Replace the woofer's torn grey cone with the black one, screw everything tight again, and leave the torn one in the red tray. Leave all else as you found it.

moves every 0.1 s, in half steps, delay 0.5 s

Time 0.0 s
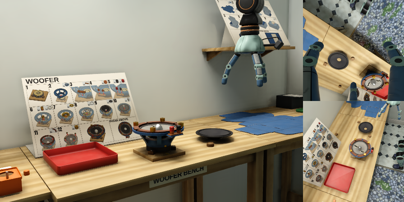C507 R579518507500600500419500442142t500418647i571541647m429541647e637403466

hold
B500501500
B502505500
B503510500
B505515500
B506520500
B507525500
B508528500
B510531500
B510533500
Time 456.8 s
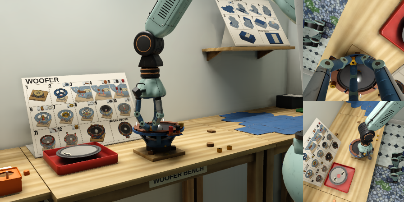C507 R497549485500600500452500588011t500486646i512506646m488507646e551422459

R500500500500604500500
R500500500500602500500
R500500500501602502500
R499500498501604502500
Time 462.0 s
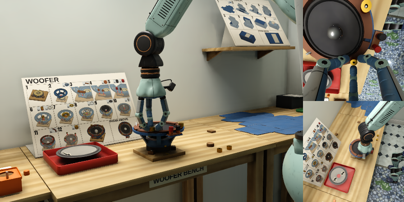C507 R497549485500600499528499404022t500481646i516510647m483509647e551422459

R500500500
Rt500504500i495497500m505497500
R502500499
Rt500504501i495497500
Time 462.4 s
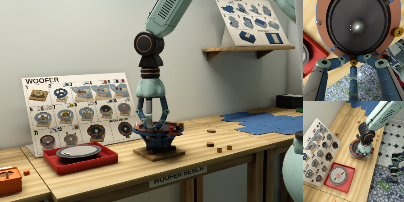C507 R497549485500600500580500440022t500481646i516510647m483509647e551422459

Rt500504500i495497499
Rt500501500i498499499
Rt500503498i495497497m507497497
Rt500506497i491495495m510495495
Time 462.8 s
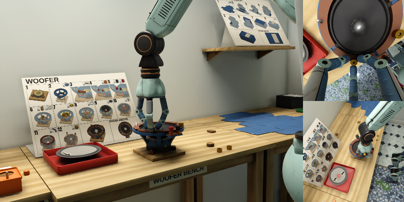C507 R497549485500600500581500441018t500483646i515509647m485508647e551422459

Rt500506497
R500500500500508500500
R500500500500544500500i492495496
R500500500500582500500
R500500500500600500500i491496495
R500500500500604500500t500506497i490495495m510494495
R500500500500602500500t500507496i488495494m511493494
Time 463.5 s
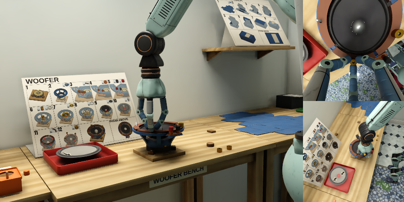C507 R498549485500600500580500441012t500486646i512507647m487507647e551422459

R500500500500604500500t500508496
R500500500500604500500
R500500500500604500500
R500500500501604502500
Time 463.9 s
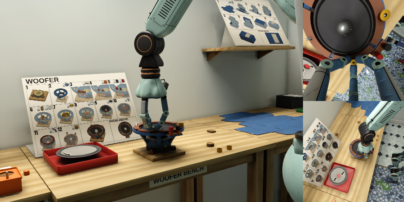C507 R497549485500600500540500408012t500486646i512506647m488507647e551422459

R502500499501602502500
R502500499498604501500
R500500500498604501500
R500500500500604500500
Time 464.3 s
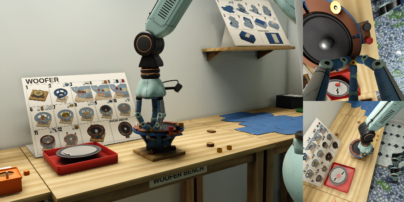C507 R497549485500600500464500407011t500486646i512506647m488507647e551422459

R500500500500602500500
R500500500500604500500
R500500500500604500500
R500500500500604500500
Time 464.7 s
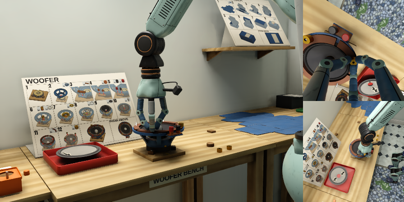C507 R498549485500600500409500459011t500486646i512506647m488507647e551422459

R500500500499602503500
R500500500501604502500
R500498500500604500500
R500500500500602500500
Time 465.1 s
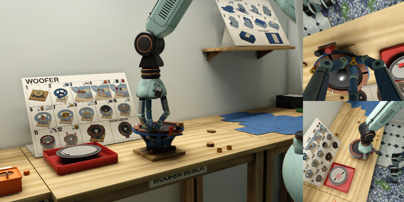C507 R498549485500600500407500536011t500486646i512506647m488507647e551422459

R500500500500602500500
R500500500498602501500i487496494m510493494
R500500500501604502500
R500500500500604500500
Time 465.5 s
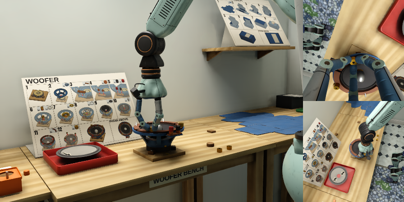C507 R498549485500600500460500592011t500486646i512506647m488507647e551422459

R500500500500604500500
R500500500500604500500
R500500500500604500500
R500500500500604500500i488494494m512495494
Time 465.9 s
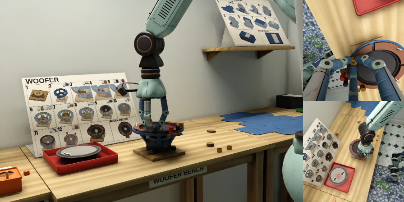C507 R498550485500600500536500593011t500486646i512507647m488506647e551422459

R500500500501596502500
R500500500501562502500
hold
Rt500506497i490495494m510495495
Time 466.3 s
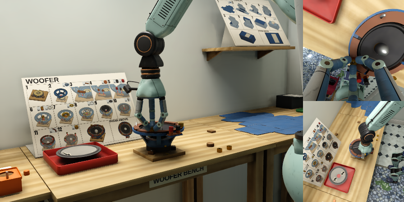C507 R498550485500600500592500540011t500486646i511507647m488506647e551422459

Rt500505498i492496496m508496496
Rt500504499i494497497m506497497
Rt500501499i498499499m502499499
Rt500499500i501501500m499500500
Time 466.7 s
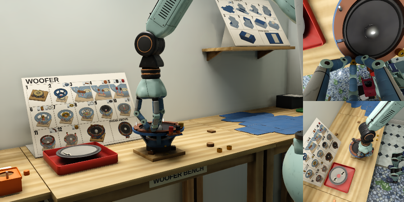C507 R498550485500600500597500476011t500486646i511507647m488506647e551422459

Rt500497500i502502500m498501500
Rt500496500i503502500m497502500
hold
Rt500499500i503502500m497502500
hold
R500500500500494500500t500499500m499501500
R500500500500458500500t500499500i501500500
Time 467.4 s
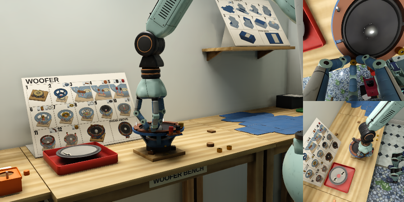C507 R498550485500600500597500475016t500483646i513508647m486507647e551422459

R500500500500418500500
R500500500499400498500
R500498500499398498500
R500500500500396500500
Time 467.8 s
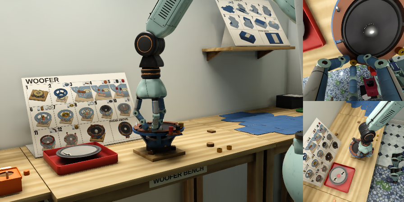C507 R498550485500600500597500476022t500482646i516510647m483509647e551422459

R500500500501396502500
R500500500500396500500
R500500500500398500500
R500500500500396500500
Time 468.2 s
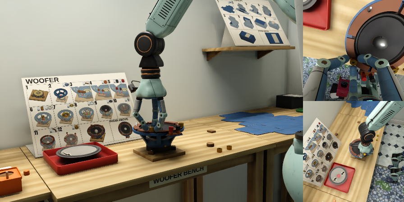C507 R498550485500600500593500536023t500481646i517510647m483509647e551422459

R500500500500396500500
R500500500500396500500
R500500500502398499500
R500500500502396499500
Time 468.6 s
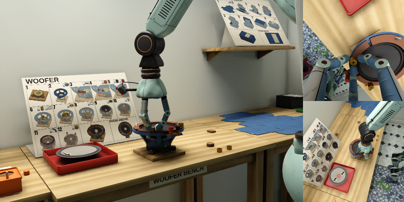C507 R498549485500600500541500591023t500481646i517510647m483509647e551422459

R500500500499396498500
R500500500499398498500
R500500500500396500500
R500500500500396500500
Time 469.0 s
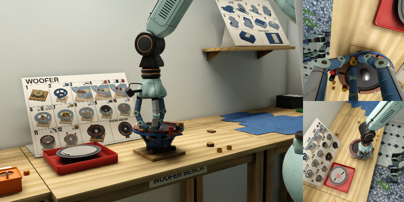C507 R498549485500600500464500593023t500481646i517510647m483509647e551422459

R500500500500396500500
R500500500500396500500
R500500500502396499500
R500500500502398499500
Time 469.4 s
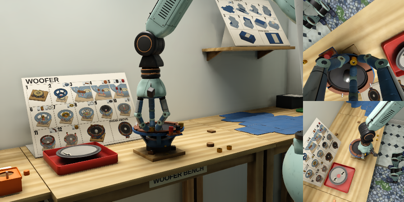C507 R498549485500600500409500541023t500481646i517510647m483509647e551422459

R500500500500398500500
R500500500500398500500
R500500500500396500500
R500500500502396499500
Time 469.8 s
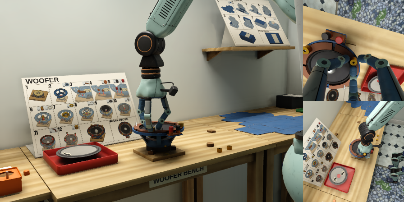C507 R498549485500600500407500463023t500481646i517510647m483509647e551422459

R500500500502398499500
R500500500500396500500
R500500500500396500500
R500500500500396500500
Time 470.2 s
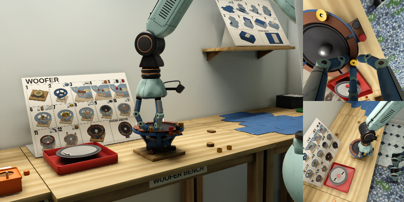C507 R498549485500600500460500408023t500481646i517510647m483509647e551422459

R500500500500404500500
R500500500500442500500
R500500500500480500500
hold
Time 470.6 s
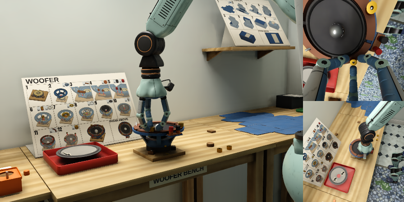C507 R498549485500600500536500407023t500481646i517510647m483509647e551422459

hold
Rt500504501i495497500m505498500
hold
Rt500505500m505497500
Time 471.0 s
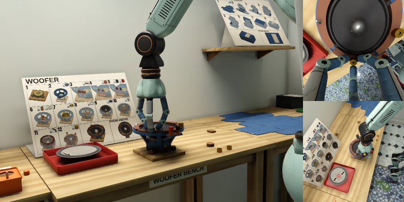C507 R498549485500600500580500440023t500481646i517510647m483509647e551422459

Rt500506499i495497499m505497499
Rt500506499i499499499m501499499
Rt500503498i495497497m505497497
Rt500506497i491495495m509495495
Rt500508495i487492493m513492493
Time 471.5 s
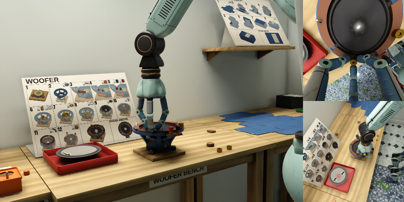C507 R498549485500600500581500441017t500483647i514508647m486508647e551422459

R500500500500508500500
R500500500500544500500i488494494
R500498500500582500500
R500498500500598500500m511493494
R500500500500602500500
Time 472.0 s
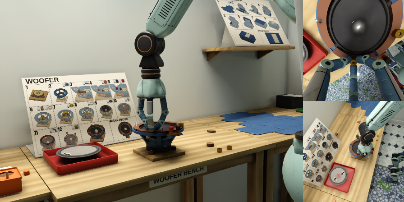C507 R498550485500600500580500441012t500486647i512507647m488507647e551422459

R500500500500602500500
R500500500500602500500
R500500500500604500500
R500500500500604500500
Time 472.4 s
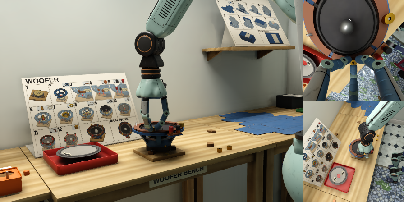C507 R498550485500600500549500413011t500486646i512507647m489507647e551422459

R500498500500602500500
R500498500500604500500
R500500500498602501500
R500500500498602501500
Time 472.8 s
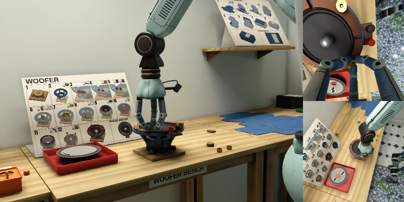C507 R498550485500600500473500404011t500486646i512507647m488507647e551422459

R501500502500604500500
R500500500500604500500
R500500500500604500500
R500498500500602500500
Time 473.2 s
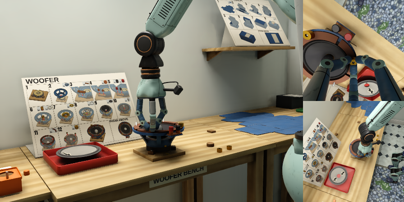C507 R497550485500600500413500451011t500486646i512507646m488507647e551422459

R500498500500602500500
R500500500501602502500
R502500499501604502500
R502498499500604500500
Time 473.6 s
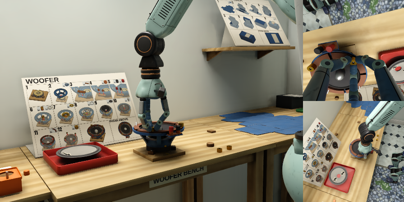C507 R497550485500600500404500528011t500486646i512507647m488507647e551422459

R500500500498604501500
R500500500498602501500
R500498500500602500500
R500500500500604500500
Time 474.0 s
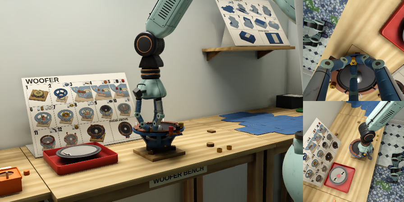C507 R497550485500600500451500587011t500486646i512507647m488507647e551422459

R500500500500604500500i488495493m510492493
R500498500500604500500
R500500500500602500500
R500500500500602500500
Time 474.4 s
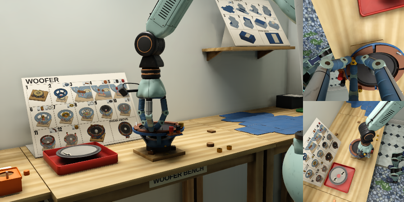C507 R498550485500600500527500596011t500486646i512507647m489507647e551422459

R500498500500604500500
R500498500501596502500
R500498500501560502500
R499500498500522500500
